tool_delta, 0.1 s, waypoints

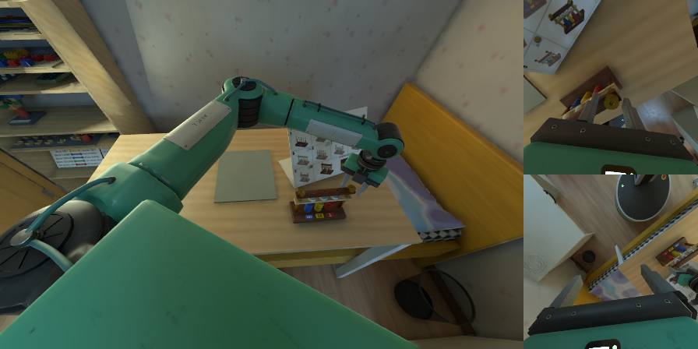R 516 196 21, 0 100 0, -89 0 45, 110. L 308 499 344, 0 100 0, 78 0 -63, 44. Base. Head 27 51. Camera 659, 0 78 63, 100 0 0

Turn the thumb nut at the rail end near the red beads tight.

R500500500500500500500 L500501499501500500504 B500500500 E499500
